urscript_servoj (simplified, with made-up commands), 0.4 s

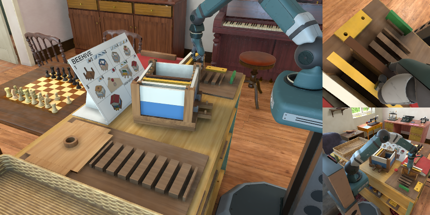R joints 29 46 81 53 154, 597 -294 109, 60 -3 -80, -80 4 -60, 0, tips 24 78 95, 23 127 113, 5 40 64. Torso joints 634. Base. Camera 192 964 611, 35 -77 -53, -91 -42 0
servoj([0.5022, 0.7997, 1.4154, 0.9279, 2.6886])
rq_move(255)
set_thumb([0.024, 0.078, 0.095])
set_index([0.023, 0.127, 0.113])
set_middle([0.005, 0.040, 0.064])
set_torso([0.634])
set_base([0.000, 0.000, 0.0000])

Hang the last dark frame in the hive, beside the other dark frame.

servoj([0.5010, 0.8023, 1.4138, 0.9269, 2.6900])
set_thumb([0.025, 0.081, 0.093])
set_index([0.022, 0.117, 0.119])
set_middle([0.005, 0.040, 0.063])
set_base([0.000, 0.000, 0.0002])
